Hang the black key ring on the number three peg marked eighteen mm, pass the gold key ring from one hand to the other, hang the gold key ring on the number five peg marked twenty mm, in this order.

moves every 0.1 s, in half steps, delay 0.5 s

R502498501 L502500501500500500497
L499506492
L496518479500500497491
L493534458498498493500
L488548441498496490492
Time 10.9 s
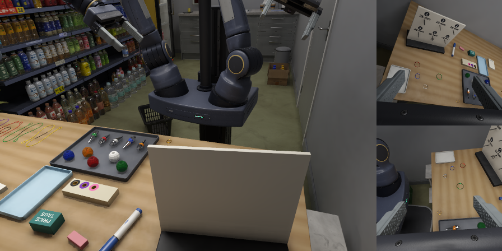C530 R454533433571568479470501405110e430483521 L557523416451561437413458527110e529485506

L484562428496496489500
L479566424497496487492
L474570422496498486500
L467572424494498488492
L460574429494498488500e545486454
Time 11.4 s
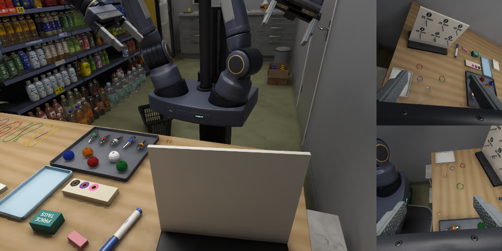C530 R454532433571568479470501405110e430483521 L556528409454562437412461526094e530484504

L456572433493496487491
L450572438492496488500
R500500503 L443574440492496488491
L453556456494498492500
L466534475495498493500
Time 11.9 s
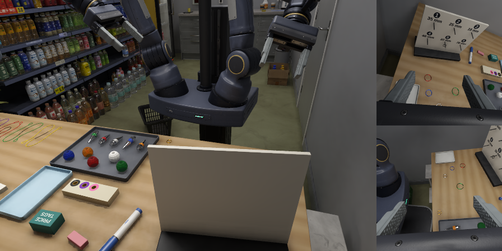C530 R454533433571568479470501405110e430483521 L549546389462564434408471526077e539480496

L477518487495498496500
L482514490497498497500
L485514490497498497500
L483514489e548512467
L484516492e546514465
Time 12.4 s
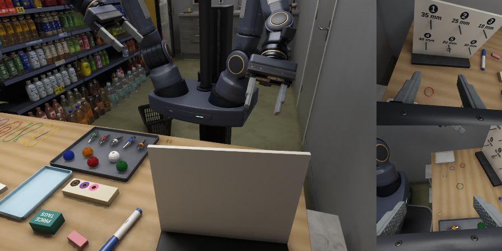C530 R454533432571568479470501405110e430483521 L537563375469564430405481525059e557479480

L481518492500500497488e536514462
L467530483497496495500e525516438
L442544473492492491478
L426558461490490490500
L427560453490488490486
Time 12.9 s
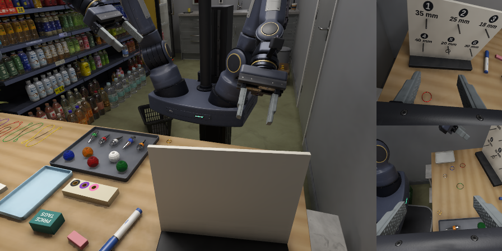C530 R454533433571567479470501405110e430483521 L532568372472563428404484524059e568481472

L445556445493490489500
L468546438493492489500
L489534444496496492500
L496524458497498495500
L499512473497498497500
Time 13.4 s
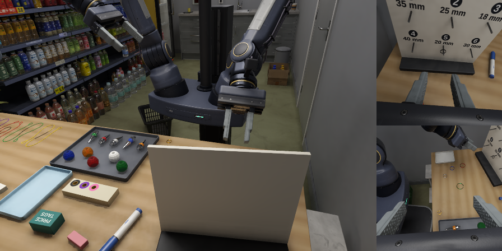C530 R454533433571568479470501405110e430483521 L519579365480562424402492519037e574487451

hold
hold
hold
hold
hold
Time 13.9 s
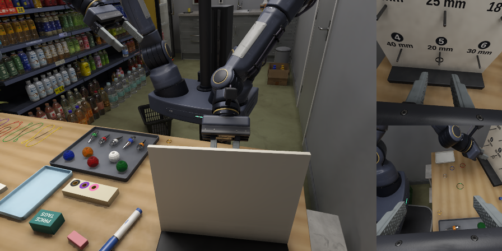C530 R454533433571568479470501405110e430483521 L513589351489559420401500514037e568499427

hold
L502496504
hold
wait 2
L499510489500500500495
L497524475
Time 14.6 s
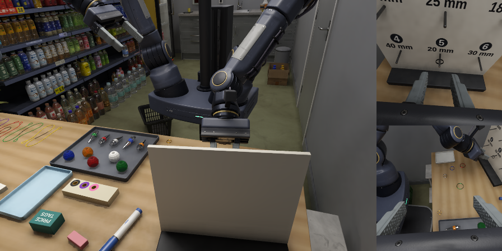C530 R454533433571568479470501405110e430483521 L513589350489559420401500514037e568500425

L495536462
L493538455
L494528459
L497516469
L498506477
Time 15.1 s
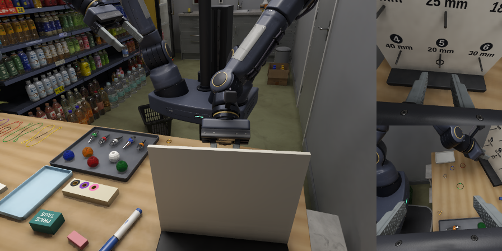C530 R454533433571568479470501405110e430483521 L513590349489559420401500514035e568500425

L497502482
L498500490
hold
hold
L502498501500500500482
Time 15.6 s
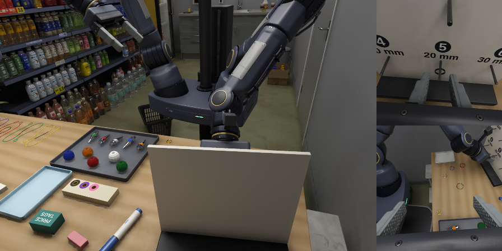C530 R454533433571568479470501405110e430483521 L511598339489559420401500514032e566508416

hold
hold
hold
hold
hold
L500498503500500500495
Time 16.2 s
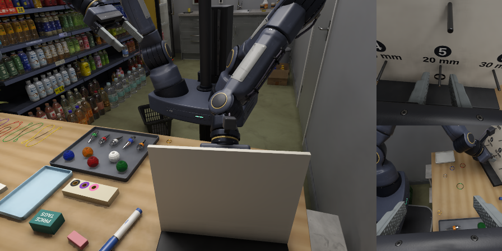C530 R454533433571568479470501405110e430483521 L511598337489559420401500514030e565509415

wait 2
L501494511
L502490520
L503490531
L504494539
L501490542
L493482543
L472460534
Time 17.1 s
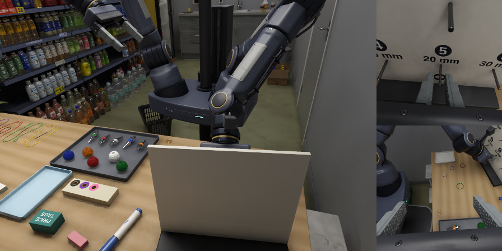C530 R454533433571568479470501405110e430483521 L511598338489559420401500514017e565509415

L451438519
L437422511
L436418509
L438422509
L448434507
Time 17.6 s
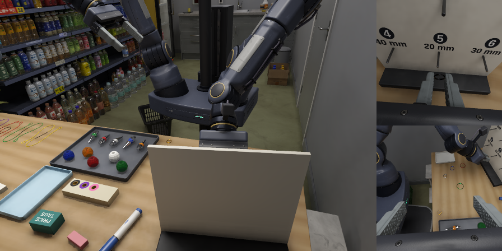C530 R454533433571568479470501405110e430483521 L511595347489559420401500514017e566505419

L459450506
L473464504
L489482501
L497492500
hold
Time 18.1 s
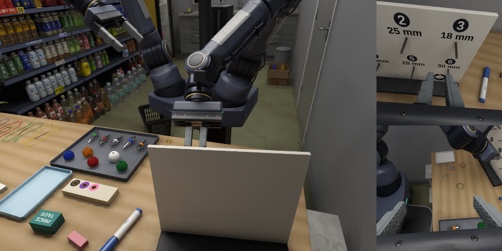C530 R454533433571568479470501405110e430483521 L495576350489559420401500514017e560497426

hold
L501508493
L498516483
L498516477
L497510475
L498504477
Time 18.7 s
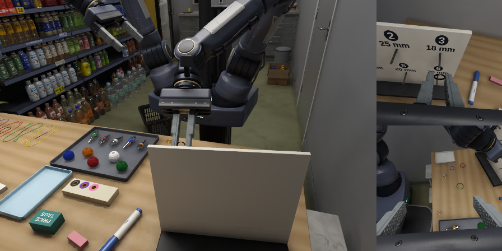C530 R454533433571568479470501405110e430483521 L490570350489559420401500514017e558496427

L498500477
L498498477
L498500477
L497504485
L499506492497500500500
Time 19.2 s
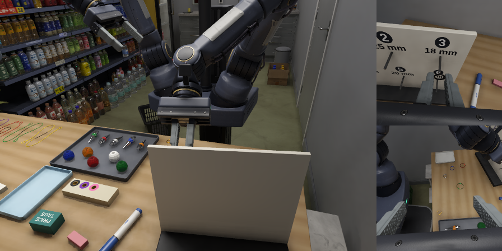C530 R454533433571568479470501405110e430483521 L490573345489560420401500514017e556498424

L500504497
hold
hold
hold
L500498503500500500515
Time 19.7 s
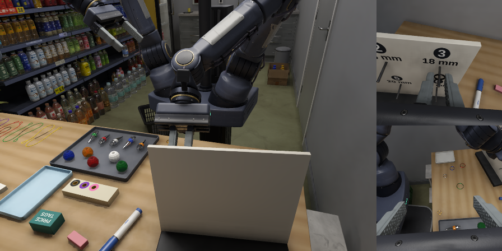C530 R454533433571568479470501405110e430483521 L489574340489559420401500514017e555501421

hold
hold
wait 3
L502498510
L504494521
L507490536
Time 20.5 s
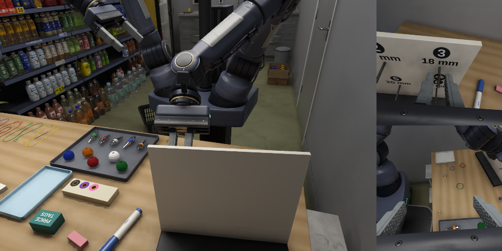C530 R454533433571568479470501405110e430483521 L489574339489559420401500514024e555501420

L506488549
L507488555
L507488555
L508490548501500498504
L505492538
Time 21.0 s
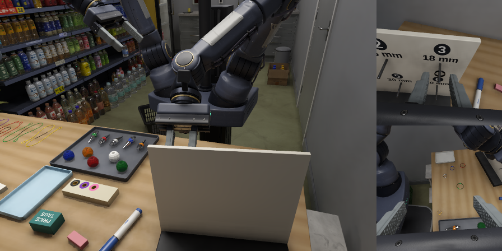C530 R454533433571568479470501405110e430483521 L489574342489559420401500514032e555500421

L504494521
L502498510
hold
hold
hold
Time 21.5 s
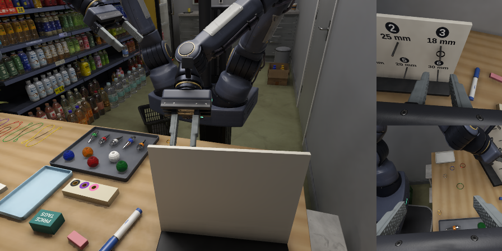C530 R454533433571568479470501405110e430483521 L491571354489559420401500514033e558495428

hold
hold
hold
hold
hold
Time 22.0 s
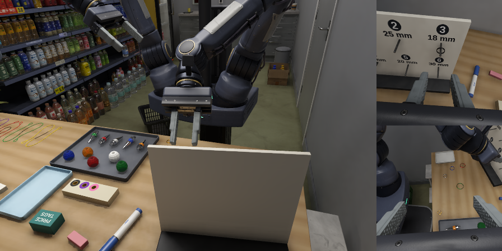C530 R454533433571568479470501405110e430483521 L491571356489559420401501514036e558494430

hold
hold
hold
hold
hold
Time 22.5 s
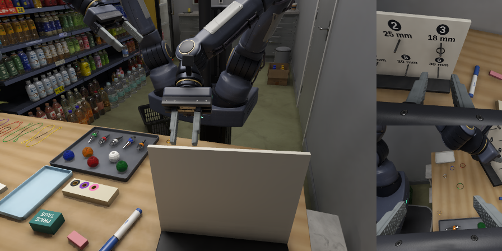C530 R454533433571568479470501405110e430483521 L491571356489559420401501514036e558494430

R506514502500506503495
R512534504502512507486
R516554508507520511500
R521570509507526513475
R525582510507532516500
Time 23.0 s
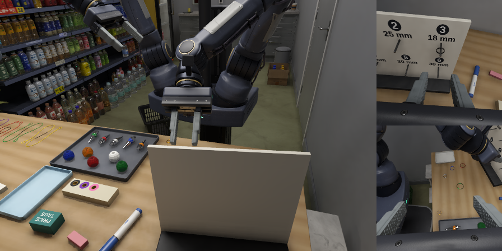C530 R454533433571568479470501405110e430483521 L491571356489559420401501514036e558494430

R527590511507534516486
R527592511506536515500
R530596511504536511487
R532598511501538506500
R532596511496538502489
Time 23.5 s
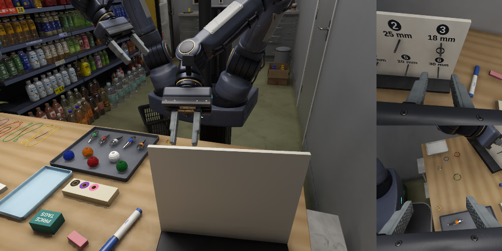C530 R457545434561574471456502410085e431482525 L491571356489559420401501514036e558494430

R531592510493538496500
R529582508489534494490
R521564506491526495500
R509542505494518498500
R505532504496512499500
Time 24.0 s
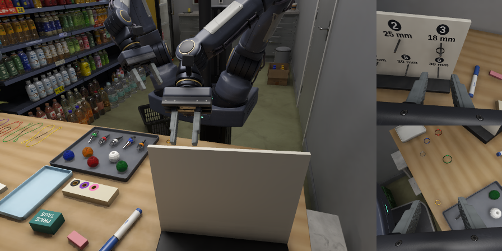C530 R465570436542580458429500430053e432482528 L491571356489559420401501514036e558494430

R503526503498510499500
R507522501497510497500
R510520500495510496500
R509522502495510496500
R508536496494514498495e451552424
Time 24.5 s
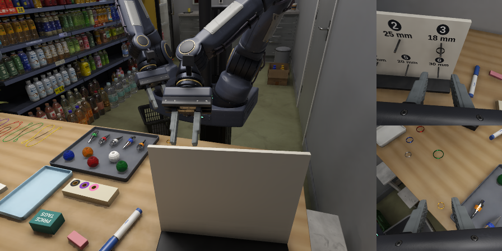C530 R470587437533576443414499448039e428483517 L491571356489559420401501514036e558494430

R512564492490524497500e455582368
R512578482487530494500e470610334
R511576478485532493500e486624339
R505560478488526496500e500610379
R501546486491518498500
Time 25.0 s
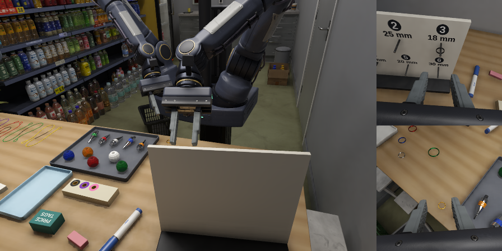C530 R472594437529573439410499456039e414492507 L491571356489559420401501514036e558494430

R499528492494512501500
R500512497497506500500
hold
hold
hold
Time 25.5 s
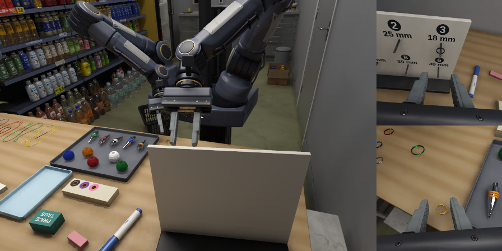C530 R474611432516566426402500479034e407517473 L491571356489559420401501514036e558494430

hold
hold
R500498503
hold
R500498503
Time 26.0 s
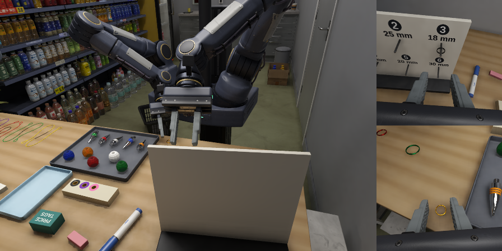C530 R474614431514564424402500482034e408524466 L491571356489559420401501514036e558494430

hold
hold
hold
hold
hold
